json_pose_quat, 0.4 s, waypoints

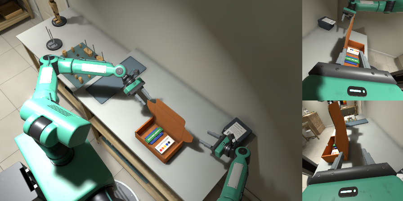R 671 -160 168, -15 93 -35, 99 15 -1, 60. L 537 173 246, 15 -89 -44, -97 -21 10, 40. Base. Camera 88 -427 1380, 35 43 -83, 79 -62 0
{"right": {"position": [0.671, -0.160, 0.168], "rotation": [0.436, -0.535, -0.621, -0.370], "gripper": 0.060}, "left": {"position": [0.537, 0.173, 0.246], "rotation": [0.367, 0.677, -0.510, 0.384], "gripper": 0.040}, "base": [0.000, 0.000, 0.000]}

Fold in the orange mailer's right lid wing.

{"right": {"position": [0.671, -0.160, 0.167]}, "left": {"position": [0.572, 0.176, 0.249], "rotation": [0.377, 0.614, -0.543, 0.430]}}
